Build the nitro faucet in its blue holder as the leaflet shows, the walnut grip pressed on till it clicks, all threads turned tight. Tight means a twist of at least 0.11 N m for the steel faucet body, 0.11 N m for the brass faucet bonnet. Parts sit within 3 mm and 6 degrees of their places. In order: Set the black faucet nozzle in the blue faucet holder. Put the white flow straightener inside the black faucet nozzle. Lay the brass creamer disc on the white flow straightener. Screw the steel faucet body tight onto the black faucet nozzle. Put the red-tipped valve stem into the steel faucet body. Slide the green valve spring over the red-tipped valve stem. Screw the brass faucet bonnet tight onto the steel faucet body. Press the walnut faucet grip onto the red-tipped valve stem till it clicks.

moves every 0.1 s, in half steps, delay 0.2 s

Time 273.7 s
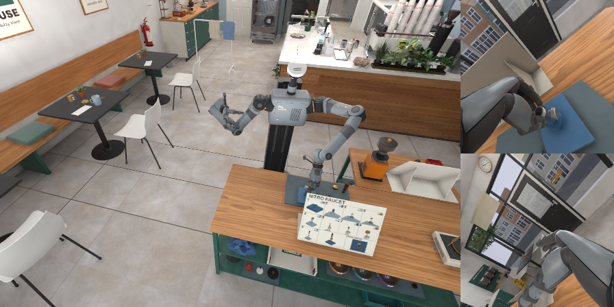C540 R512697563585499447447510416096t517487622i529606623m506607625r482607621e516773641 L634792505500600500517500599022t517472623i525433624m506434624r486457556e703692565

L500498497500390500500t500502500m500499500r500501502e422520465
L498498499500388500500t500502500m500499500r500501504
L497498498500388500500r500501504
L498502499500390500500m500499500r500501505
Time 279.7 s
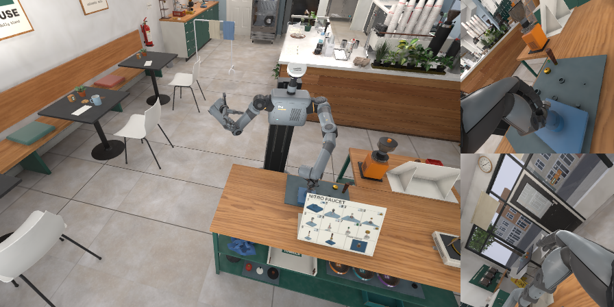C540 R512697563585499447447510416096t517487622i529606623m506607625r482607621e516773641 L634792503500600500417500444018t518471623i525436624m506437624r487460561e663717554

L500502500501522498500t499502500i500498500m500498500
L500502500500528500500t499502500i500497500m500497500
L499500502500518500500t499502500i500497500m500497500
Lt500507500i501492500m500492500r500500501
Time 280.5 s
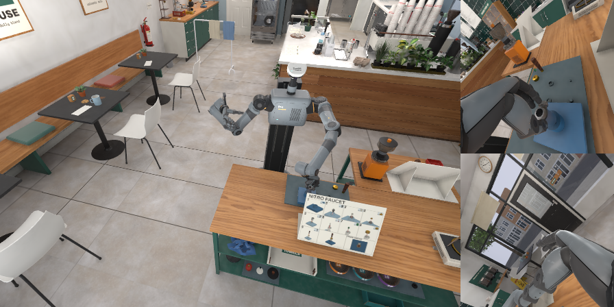C540 R512697563585499447447510416096t517487622i529606623m506607625r482607621e516773641 L634792504500600500406500466037t517480623i526426625m506426624r487460564e667713553

L500500500500516500500r500500501
L500500500500532500500
L500500500500536500500
L500500500500536500500
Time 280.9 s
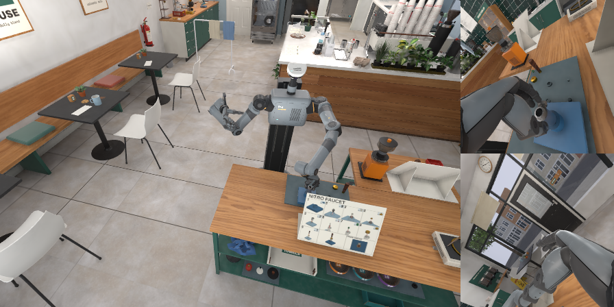C540 R512697563585499447447510416096t517487622i529606623m506607625r482607621e516773641 L634792503500600500403500474041t517482623i526424625m506424625r487460566e667712553

L500498500500536500500
L502498501500538500500
L502500501500538500500
L500500500500536500500
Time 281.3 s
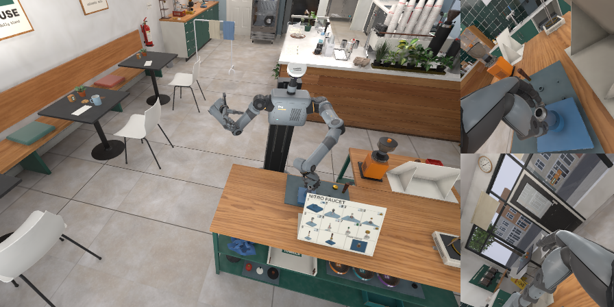C540 R512697563585499447447510416096t517487622i529606623m506607625r482607621e516773641 L634792503500600500400500502041t517482623i526424625m506424625r487460567e671708553

L499500502500536500500
L500500500498536499500
L500498500498536499500
L500498500501538498500
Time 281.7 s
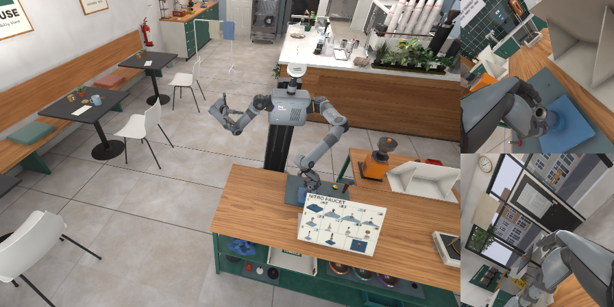C540 R512697563585499447447510416096t517487622i529606623m506607625r482607621e516773641 L634792504500600500405500530041t517482623i526424625m506424625r487460567e676704554

L502500501501538498500
L502500501500536500500
L500500500500536500500
L500500500500536500500
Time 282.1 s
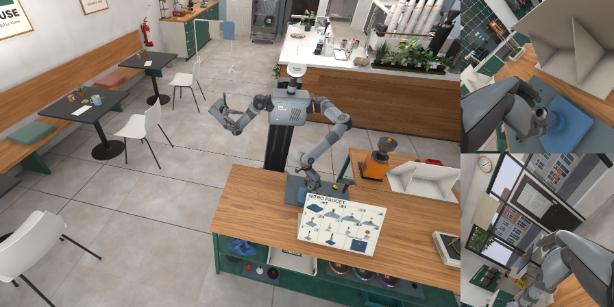C540 R512697563585499447447510416096t517487622i529606623m506607625r482607621e516773641 L634792504500600500417500556041t517482623i526424625m506424625r487460567e680701555

L499500502500536500500
L502500501500536500500
L502500501500536500500
L500500500500538500500e520484509
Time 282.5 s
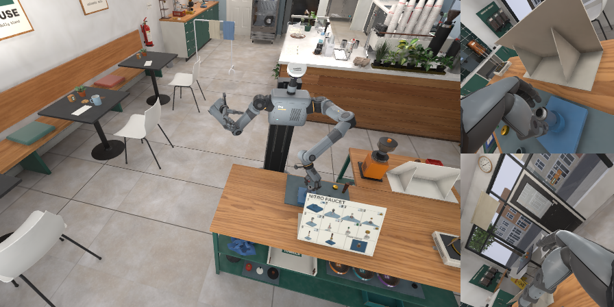C540 R512697563585499447447510416096t517487622i529606623m506607625r482607621e516773641 L634792504500600500436500577041t517482623i526424625m506424625r487460567e686698557

L500500500500538500500
L502500501500536500500
L500500503502536501500
L502500501502536501500
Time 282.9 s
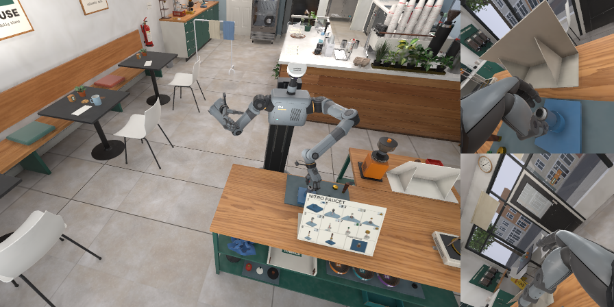C540 R512697563585499447447510416096t517487622i529606623m506607625r482607621e516773641 L634792504500600500461500592041t517482623i526424625m506424625r487460567e691695559

L501500498500536500500
L500502500500536500500
L499500502500536500500
L502500501500538500500
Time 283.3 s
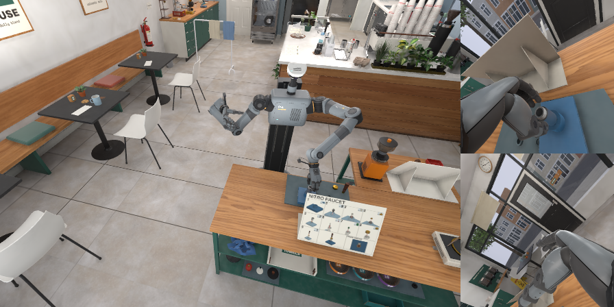C540 R512697563585499447447510416096t517487622i529606623m506607625r482607621e516773641 L634792504500600500492500600041t517482623i526424625m506424625r487460567e698693562

L502500501500538500500
L502502501500534500500
L501508498499520502500
L501514498
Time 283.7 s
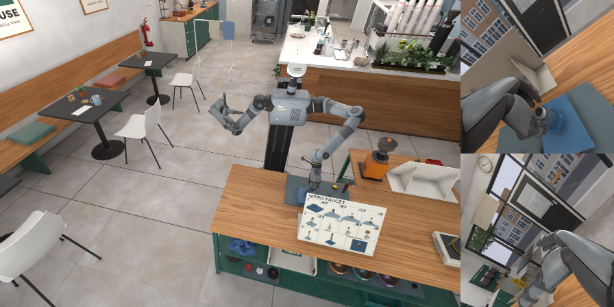C540 R512697563585499447447510416096t517487622i529606623m506607625r482607621e516773641 L634792504501600500517500599041t517482623i526424625m506424625r487460567e701693564

L500518500
L497516500
L500508500500500500500
hold
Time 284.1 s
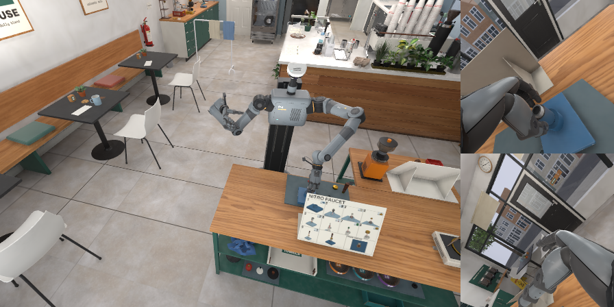C540 R512697563585499447447510416096t517487622i529606623m506607625r482607621e516773641 L634795504500600500523500597041t517482623i526424625m506424625r487460567e702694564

L502500501
Lt500498500i500503500m500503500
Lt500492500i499508500m500509500
Lt500489501i499512500m500512500
Lt500490501i499507500m500505500
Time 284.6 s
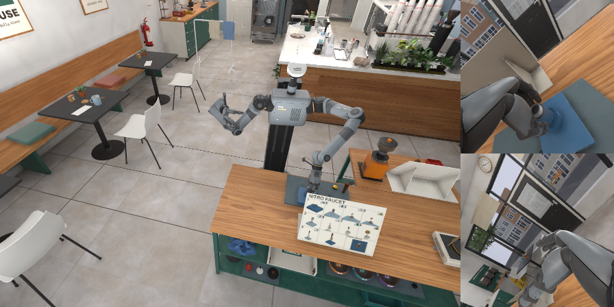C540 R512697563585499447447510416096t517487622i529606623m506607625r482607621e516773641 L634796504500600500523500597038t517481623i526426625m506426625r487460567e702695564

Lt500501500i500500499
Lt501490496i500506498m500506497r500500499
Lt503477492i499513496m500513495r500500497
Lt504468488i499518495m500516493
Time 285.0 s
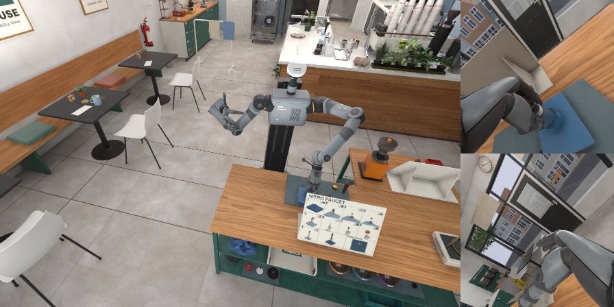C540 R512697563585499447447510416096t517487622i529606623m506607625r482607621e516773641 L634796504500600500523500597026t516475624i525432625m506432625r487460567e702695564

Lr500500497
Lm500516494r500500497
Lr500500497
Lr500500497
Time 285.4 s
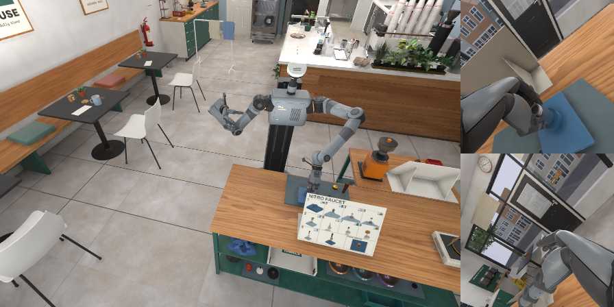C540 R512697563585499447447510416096t517487622i529606623m506607625r482607621e516773641 L634796504500600500523500597022t517473623i525433624m506435624r487460564e702695564

hold
L500500500500502500500r500499497
L500500500500510500500
L500502500500518500500
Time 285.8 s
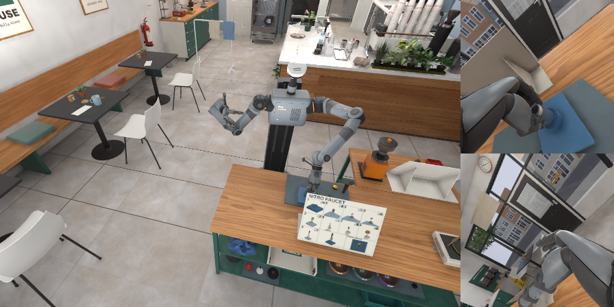C540 R512697563585499447447510416096t517487622i529606623m506607625r482607621e516773641 L634796504500600500523500597022t517473623i525434624m506435625r487460560e702695564

L500502500500522500500m500515493r500499499
L500502500500522500500
hold
L500500500500504500500
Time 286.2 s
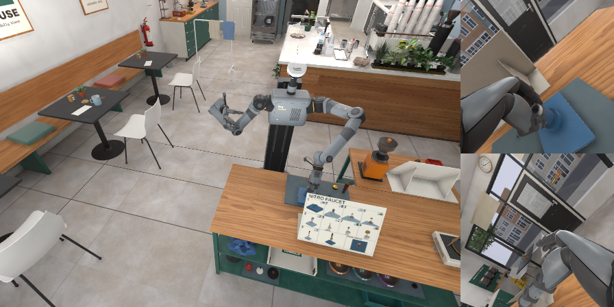C540 R512697563585499447447510416096t517487622i529606623m506607625r482607621e516773641 L634796504500600500534500594022t518473623i525433625m506435624r487458558e703695564

hold
Lt501469488r500499499
L499502502500502500500
L499502502500508500500
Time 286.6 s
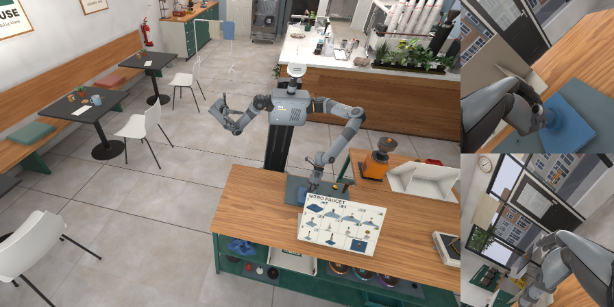C540 R512697563585499447447510416096t517487622i529606623m506607625r482607621e516773641 L634796504500600500539500592022t519473623i525433625m506435624r487458557e704695565

L499502502500516500500
L499502502501518498500
L499502502500516500500e502498501
L500502500500512500500
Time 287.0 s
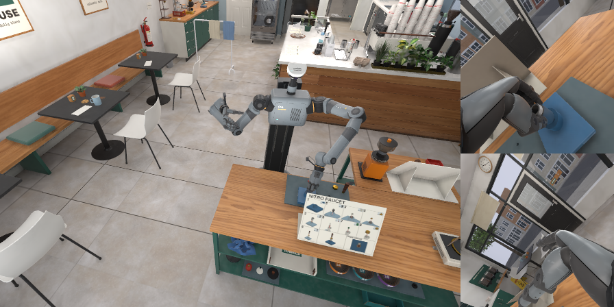C540 R512697563585499447447510416096t517487622i529606623m506607625r482607621e516773641 L634796504500600500545500589022t518473623i525433625m506435624r486457556e704694565

Lt500469488
hold
hold
L499502502500500500500t500484495i499509497m500507497
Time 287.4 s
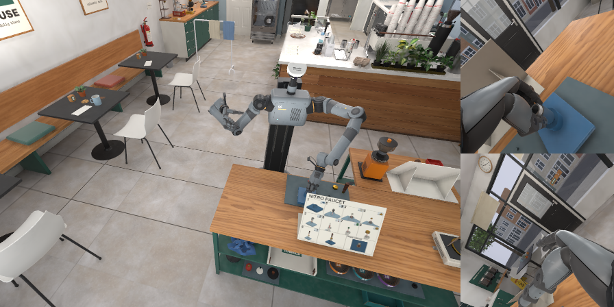C540 R512697563585499447447510416096t517487622i529606623m506607625r482607621e516773641 L634796504500600500551500586022t518473623i525433625m506435624r486457556e704694565

L499502502500498500500t501500500i500500501m500501500
L500502500500498500500t500501500i500499500m500499500
L499502502500498500500t500501500i500499500m500499500
L500502503500496500500t500501500i500498500m500498500
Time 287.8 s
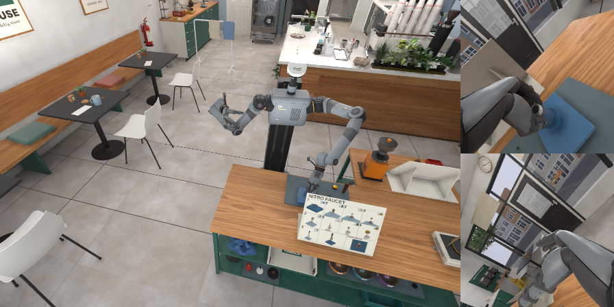C540 R512697563585499447447510416096t517487622i529606623m506607625r482607621e516773641 L634796504500600500550500587025t518475623i525432625m506434625r486457556e704694565

Lt500502500i500497500m500497500
L500500500500498500500t499508500i501491500m500491500r500502504
L500496500500498500500t499507500i501493499m500490499r500503506
L500484500500498500500i500497500m500494500r500502507
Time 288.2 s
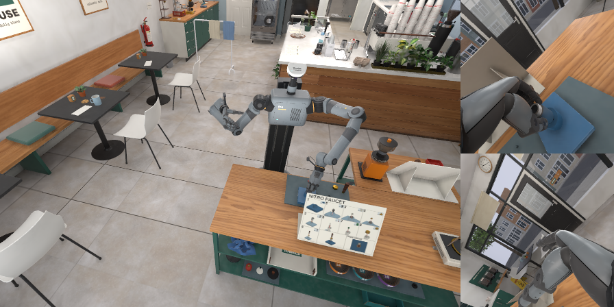C540 R512697563585499447447510416096t517487622i529606623m506607625r482607621e516773641 L634797504500600500548500588030t518477623i526429625m506431625r486457556e704694565

L500472500500498500500t499495500i500505500m500504500r500501507
L500462500500494500500t500491500i499511500m500511500
L501458506502488501500t500489500i499511500m500511500
L506462519502476501500t500496500i500502500m500501500
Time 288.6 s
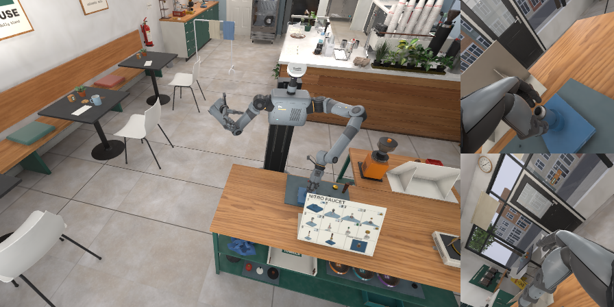C540 R512697563585499447447510416096t517487622i529606623m506607625r482607621e516773641 L634792504500600500546500589036t517479623i526427625m506426625r487460565e705692566

L511476532500466500500t500501500i500502500m500501500e505472513
L515490542500462500500t500501500e505480511
L519502550500462500500t500496499i500504499m500504499r500500499e504490508
L521510551500462500500t500499500i500502500m500502500r500499500e508500506
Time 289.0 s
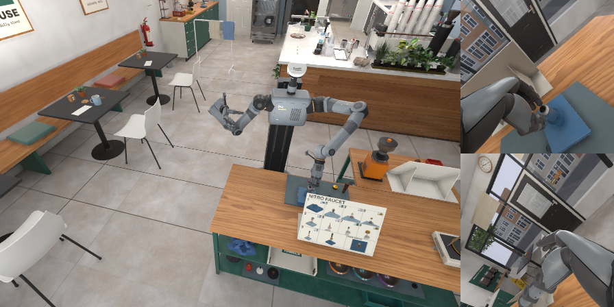C540 R512697563585499447447510416096t517487622i529606623m506607625r482607621e516773641 L636785509500600500527500596024t517474623i525434625m506433624r487460567e707687569

L519514550501462498500t500499500i500501500r500499500e503504500
L519518550501462498500t500495499i500503499m500502499r500500499e496506495
L518520551501462498500t500501500i500501500m500500501r500501500e493508493
L518522551500462500500t500497500i500502500m500502500r500500499e492510490
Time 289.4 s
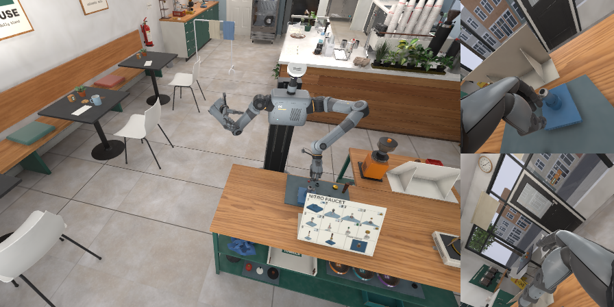C540 R512697563585499447447510416096t517487622i529606623m506607625r482607621e516773641 L640787520500600500498500600020t517472623i525436625m506435624r487459566e708686570

L517522549500462500500t500501501i500498501m500500501r500500501
L518526547501462498500t500497500i500501500m500502499
L517528546503464500500t500501500i500498500m500499500
L515532542500464500500t500501500
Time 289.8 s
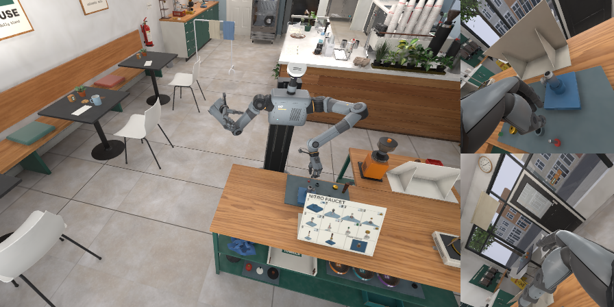C540 R512697563585499447447510416096t517487622i529606623m506607625r482607621e516773641 L645792531500600499469500595017t517470623i525437625m506436625r487460566e707689568

L514536536500462500500
L508532523500462500500
L503524510500464500500
L502514504501478498500
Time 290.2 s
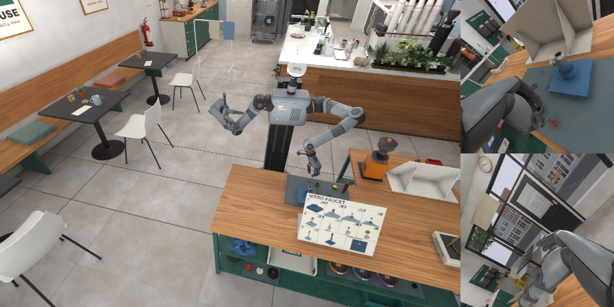C540 R512697563585499447447510416096t517487622i529606623m506607625r482607621e516773641 L648799540500600500443500583018t517470623i525436625m506436624r487460567e703695564

hold
hold
hold
hold
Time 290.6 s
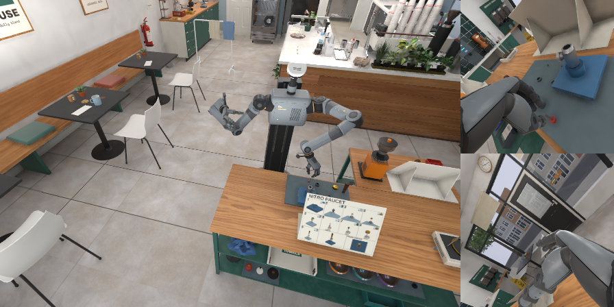C540 R512697563585499447447510416096t517487622i529606623m506607625r482607621e516773641 L648802540500600500433500574018t517470623i525436625m506436624r487460567e700699562

hold
L498510499
L496522499
L497528500
L500526500
